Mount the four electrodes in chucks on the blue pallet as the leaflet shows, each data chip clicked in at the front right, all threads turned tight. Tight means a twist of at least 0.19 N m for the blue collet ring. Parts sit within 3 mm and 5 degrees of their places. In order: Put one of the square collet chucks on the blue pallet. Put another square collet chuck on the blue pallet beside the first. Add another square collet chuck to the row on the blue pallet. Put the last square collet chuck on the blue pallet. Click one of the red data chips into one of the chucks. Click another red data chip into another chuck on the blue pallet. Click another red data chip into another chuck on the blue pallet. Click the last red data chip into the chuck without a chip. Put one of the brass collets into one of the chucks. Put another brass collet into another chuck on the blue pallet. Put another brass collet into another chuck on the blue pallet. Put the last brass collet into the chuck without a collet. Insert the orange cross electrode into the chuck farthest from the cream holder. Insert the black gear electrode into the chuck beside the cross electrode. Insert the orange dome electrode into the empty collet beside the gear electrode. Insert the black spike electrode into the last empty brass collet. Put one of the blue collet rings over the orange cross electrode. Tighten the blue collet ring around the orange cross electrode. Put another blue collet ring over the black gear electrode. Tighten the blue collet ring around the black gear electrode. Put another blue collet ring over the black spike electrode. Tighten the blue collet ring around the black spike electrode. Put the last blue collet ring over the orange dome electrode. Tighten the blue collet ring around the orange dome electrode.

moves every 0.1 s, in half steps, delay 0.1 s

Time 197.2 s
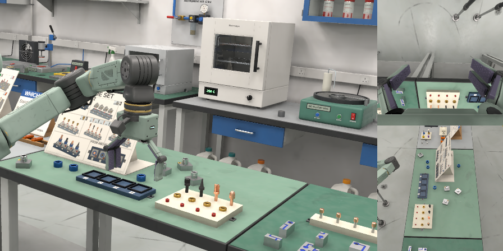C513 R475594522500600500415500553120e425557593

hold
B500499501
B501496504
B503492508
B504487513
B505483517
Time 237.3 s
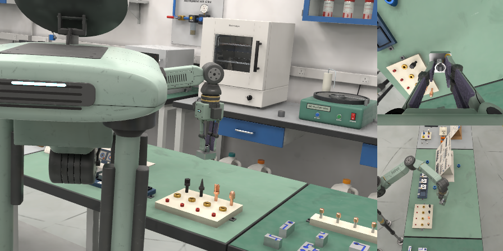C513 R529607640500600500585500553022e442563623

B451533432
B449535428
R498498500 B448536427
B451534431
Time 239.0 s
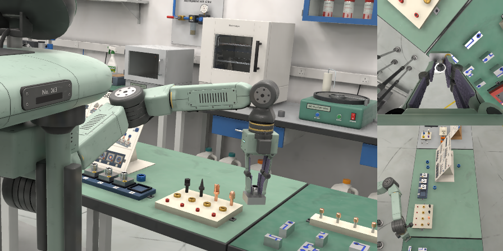C513 R552607552500600500599500515022e465563571

R466502532500528500500
R445506549500542500500
R432508562500552500500
R425510569500558500500
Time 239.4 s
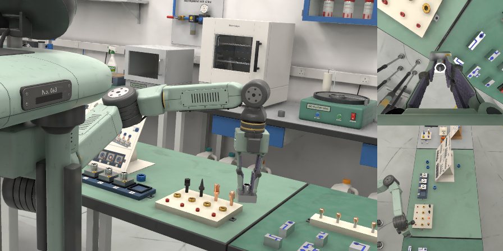C513 R543608560500600500600500492022e454566577

R422508573500562502500
R422510573500564502500
R424510571500562502500e421514518
R422510573500562500500e418504512
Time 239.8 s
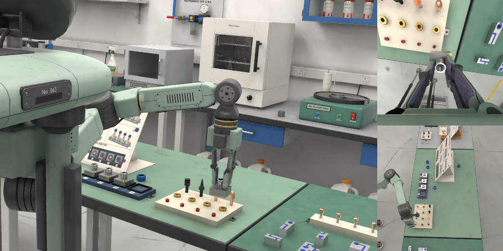C513 R529611573500600500589500454022e441570582

R420508572500562500500e420508508
R420510572500564500500e421504502
R420510572500564502500e426496496
R422508571500562502500e436506498
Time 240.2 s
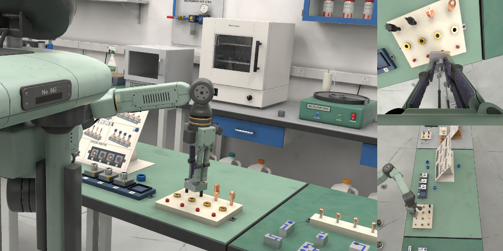C513 R510614591500600500554499416022e420571583

R422508575502564500500e436518498
R422512573500564500500e439508492
R422510573500564500500e439494486
R422508571500562500500
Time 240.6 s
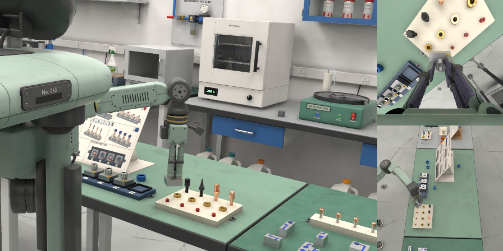C513 R495616604500600500515500401022e409573583

R422508571502562500500
R427510569502560500500
R433510562500556500500e465504489
R443512553500548502500e475490489
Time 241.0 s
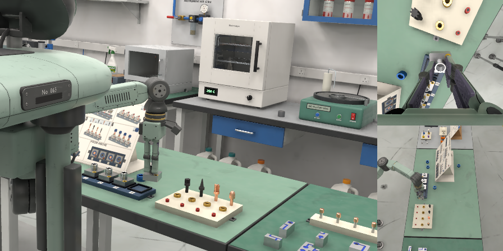C513 R479619620500600500470500404022e399576581

R457516539502536502500e481496491
R475522523502520500500e486506496
R491524509500508500500
R498514502
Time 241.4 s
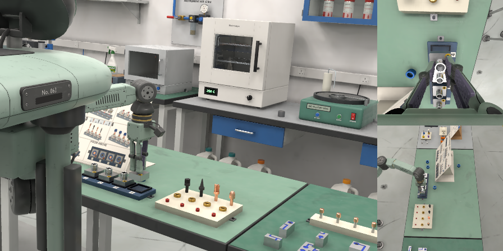C513 R469624629500600500446500416022e395577579

hold
hold
R500496498
R504496497
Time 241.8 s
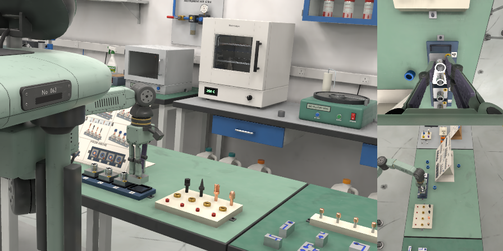C513 R469625629500600500445500416022e394577579

R507496493500502500500
R509498491
R507502495
R502504498
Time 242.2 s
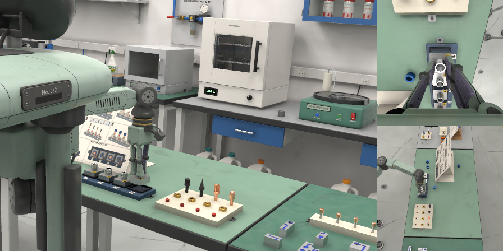C513 R470626627500600500444500417022e395577580

R500506500
R500508500
R500508500
R500508498
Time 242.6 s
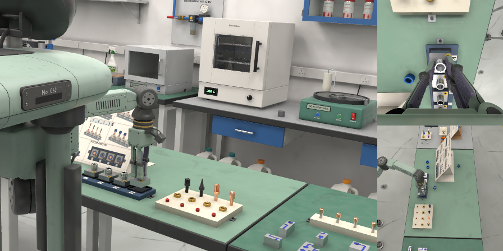C513 R471628628500600500444500417022e395578580

R498508498
R500508500
R500508500
R500506500
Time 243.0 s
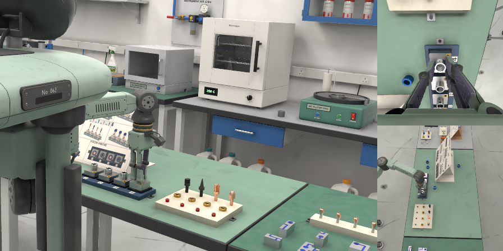C513 R470630627500600500444500417022e394579580

R500506500
R500506500
R500504500
hold
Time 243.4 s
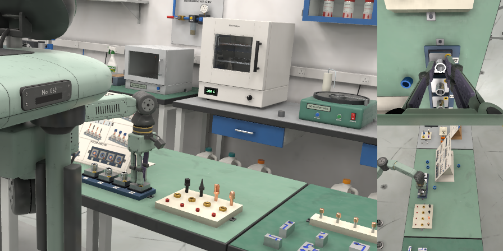C513 R470632627500600500444500417022e394580580

hold
R500504500500500500511
hold
hold
hold
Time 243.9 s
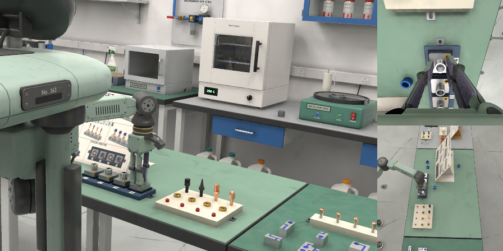C513 R471632628500600500444500417032e394580580

hold
hold
R500480500
R500460498500498500500
R505450491500486500500
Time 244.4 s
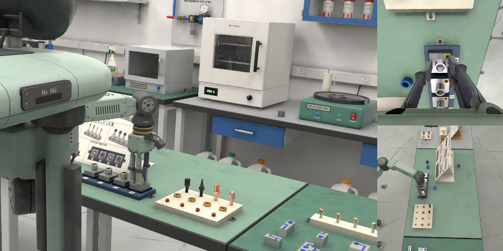C513 R470631628500600500444500417034e394580580

R514452484500468500487
R526464469500442500500
R536482456500420500500
R541500451500410500500
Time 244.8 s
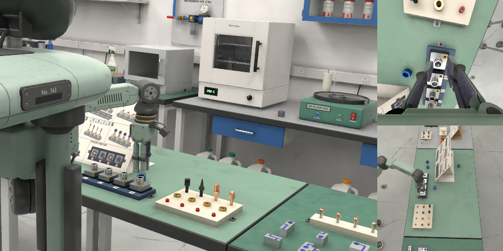C513 R473621624500600500466500406027e396574579

R543512451500404500500
R540520453500406500500
R541524449500404500500
R541526449498404498500
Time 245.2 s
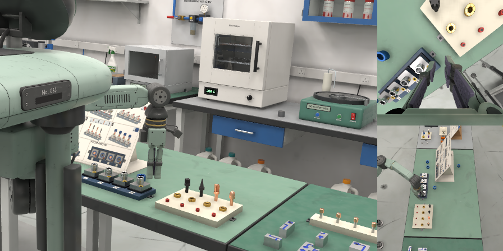C513 R483624612499600501541501409021e400568579

R540524453498408498500
R538526457500414500500
R531524462500428500500
R519524474500452500500
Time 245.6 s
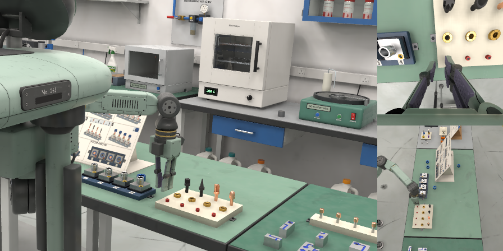C513 R491628603500600500584501446021e404565579

R507522489500478500500
R502514498
hold
hold
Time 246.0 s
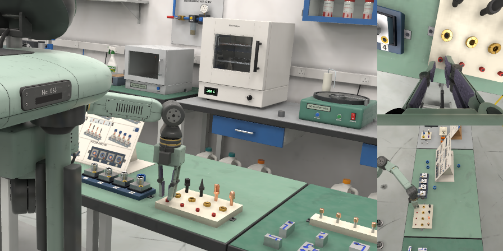C513 R493633600499600500594501466021e406565579

hold
hold
R500506500
R500512502
R500514500
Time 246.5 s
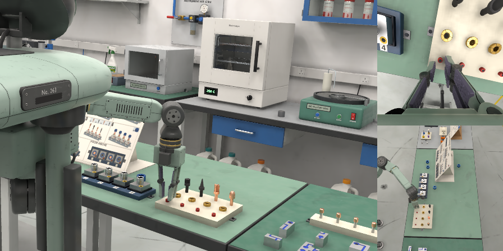C513 R493634600499600500594501466021e406565579

R500514500
R500512500
R500508500
hold
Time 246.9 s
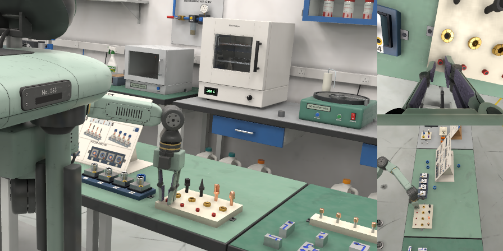C513 R493637600499600500594501466021e406567580

hold
R500500502500498498479
hold
R500500500500500500500
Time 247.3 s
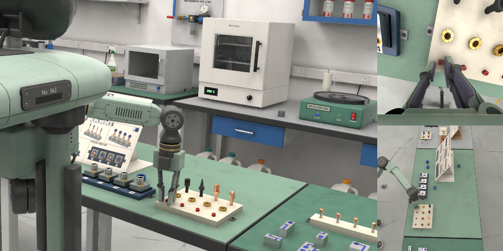C513 R493637600500600500594500467015e405567580

hold
hold
hold
hold
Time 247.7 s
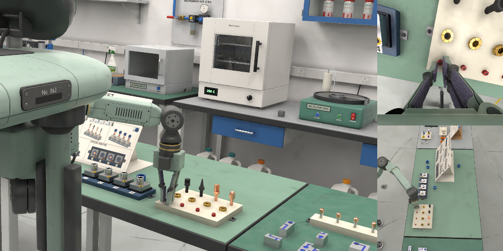C513 R493637600500600500594500467011e406567580

hold
R500478500
R496458503
R478458515
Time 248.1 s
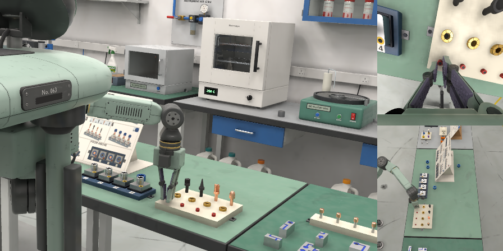C513 R493634600500600500594500467010e406566580

R458470531
R438476546
R424478557
R417480562
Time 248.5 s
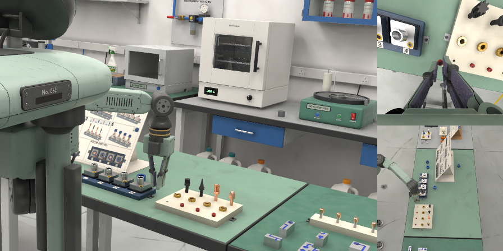C513 R483627608500600500594500467010e399563577

R413484563
R411488563
R411490565
R415492564
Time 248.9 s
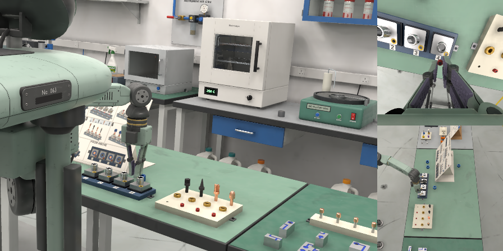C513 R464624621500600500594500467010e389564573

R413494563
R411496563
R413500563
R417502562
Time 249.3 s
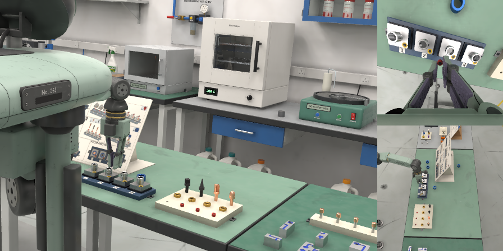C513 R444622636500600500594500467010e382567570

R424506557
R438516546
R453528536
R473530521
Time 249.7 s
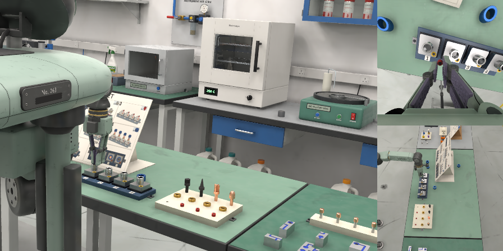C513 R430626647500600500594500467010e381571571

R489526509
R498516502
hold
hold
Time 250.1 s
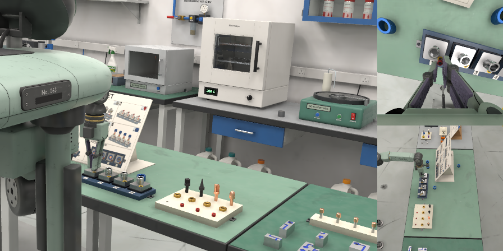C513 R428629648500600500594500467010e380572571

hold
R500502500
R500504502
R502508502
R502508500
R500510500
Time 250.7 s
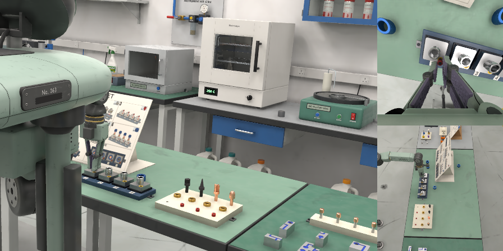C513 R429631648500600500594500467010e380573572

R500510500
R500510500
R500512500
R500516500
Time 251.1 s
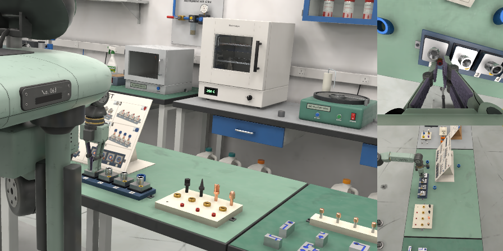C513 R429632648500600500594500467010e380573571

R500518500
R500518500
hold
hold
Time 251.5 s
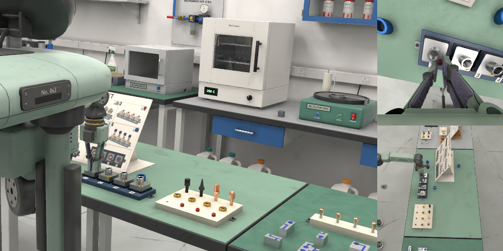C513 R429632648500600501594500467010e380574571

hold
R500504500
R500498500
R500496500
hold
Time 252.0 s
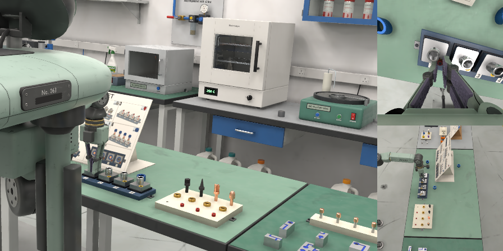C513 R429633648500600500594500467010e380574572

hold
R500496500500500500510
hold
hold
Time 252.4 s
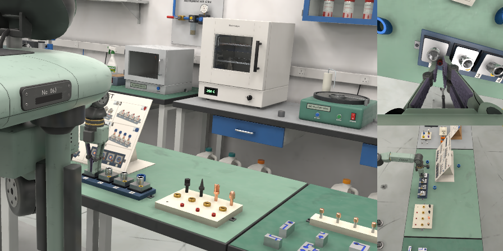C513 R428633648500600500594500467011e380574572

hold
hold
hold
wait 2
R500480500
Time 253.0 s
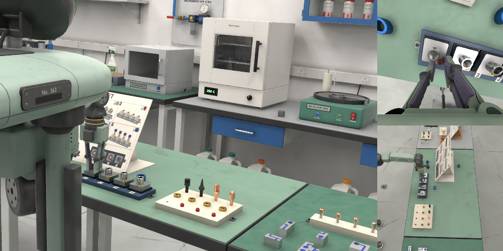C513 R429632648500600500594500467021e380574572

R502458498
R511446491
R522452483
R545468467
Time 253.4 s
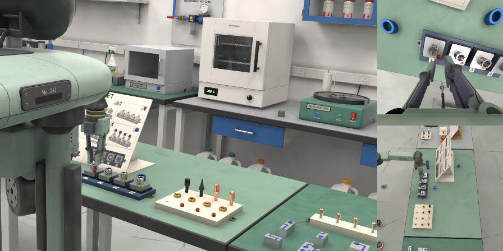C513 R430624647500600500594500467021e381570571

R566484454
R580498442
R585506438e511498506
R589510435
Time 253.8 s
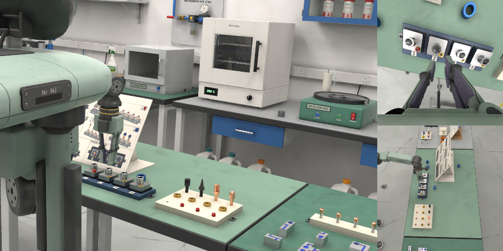C513 R444621636499600500594501467021e382566570

R589512437
R587510437
R589510435
R589512437
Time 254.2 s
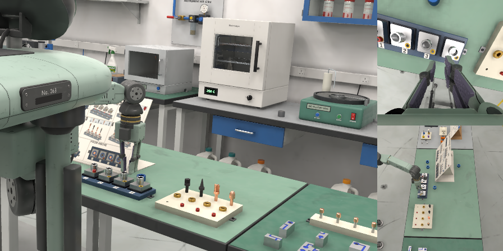C513 R466623621500600500594501467021e389565573

R587512439
R585510438
R585510436e549522527
R587510437e555530529
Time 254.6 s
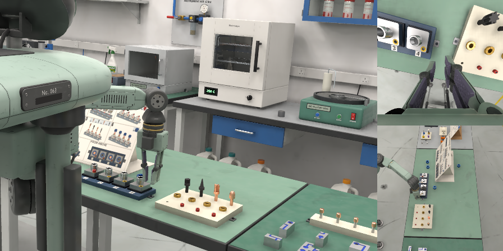C513 R482625609499600500594501467021e396564576

R587512439
R578512444
R567516448
R547526466
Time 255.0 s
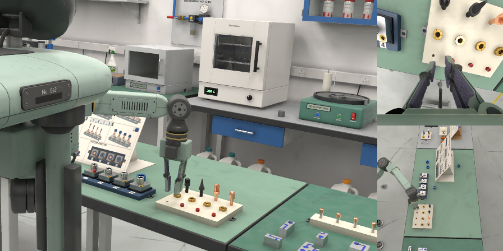C513 R499628596499600500594501467021e409567581

R529536480
R513538492
R504530497
R500516500
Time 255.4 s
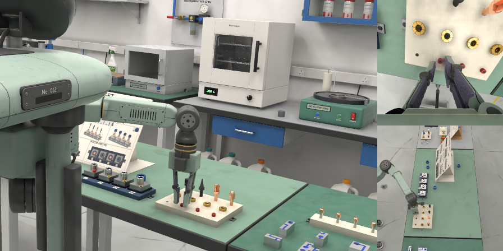C513 R505636592500600500594500467021e416570583

hold
hold
R500500500
R500500500500500500479
hold
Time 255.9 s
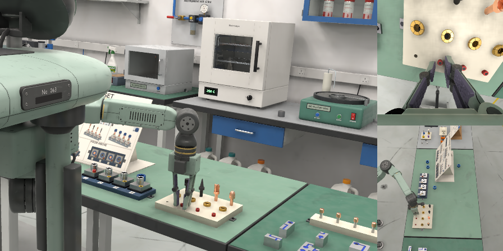C513 R505637592500600500594500467021e415571583

hold
hold
hold
hold
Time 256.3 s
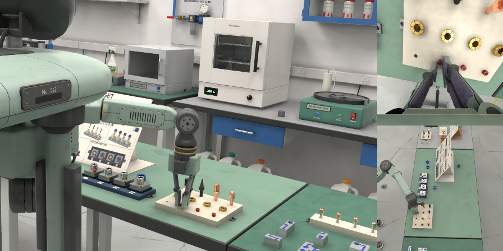C513 R505637592500600500594500467011e415571583

hold
hold
R500480500
R496460501
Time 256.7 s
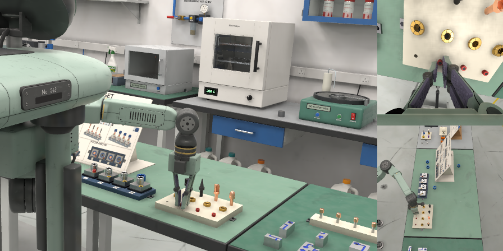C513 R505635592500600500594500467010e415570583

R480458514
R462466529
R442478545
R426482555
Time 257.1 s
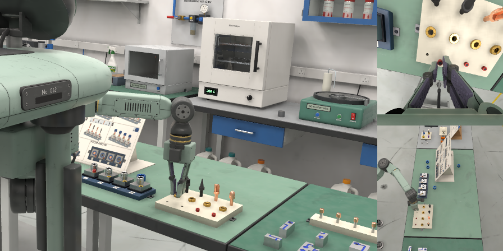C513 R499628596500600500594500467010e412567581

R417484562
R417486562
R415486562
R417486562
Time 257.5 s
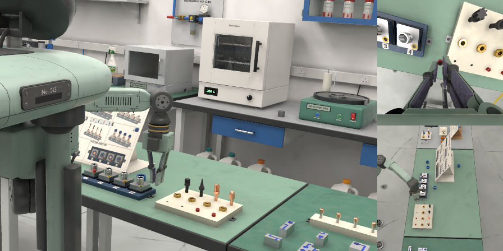C513 R480624611500600500594500467010e396567577

R417488562
R415490562
R415494562
R417498562
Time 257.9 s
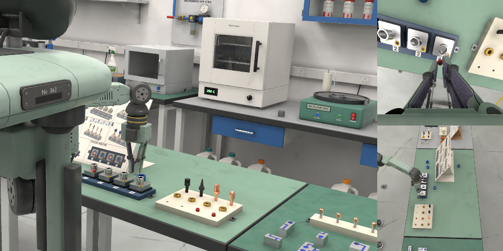C513 R464622623500600500594500467010e389568574

R422504558
R424508555
R438518544
R457526533e488524500
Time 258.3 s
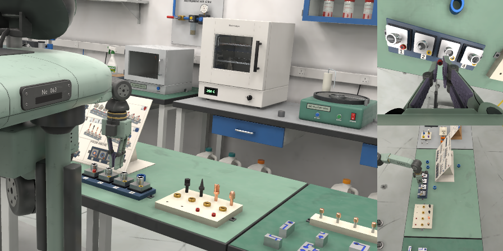C513 R446624636500600500594500467010e383571572

R475530519
R489526509
R498516502
hold
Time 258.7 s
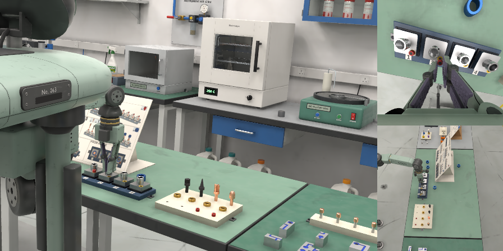C513 R443629638500600500594500467010e381575573

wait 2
R500502500
R500504502
R500506502
R500508500
